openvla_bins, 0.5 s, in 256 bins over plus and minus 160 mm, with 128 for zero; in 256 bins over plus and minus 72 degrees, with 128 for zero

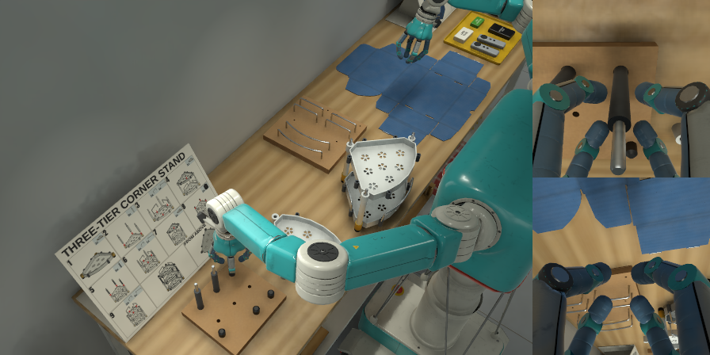R 449 -382 1696, -24 75 61, -7 62 -78, 26, tips 0 -20 123, 20 0 123, 0 19 123, -20 0 123. L -88 205 1345, 0 64 77, -11 -76 64, 33, tips 0 23 123, 24 0 123, 0 -23 123, -23 0 123. Camera 1268, 0 -63 -77

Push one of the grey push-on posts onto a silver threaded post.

128 128 128 128 128 128 52 128 128 128 128 128 128 128 128 128 128 128 128 127 128 128 128 128 128 43 128 122 128 122 128 128 128 133 128 134 128 128
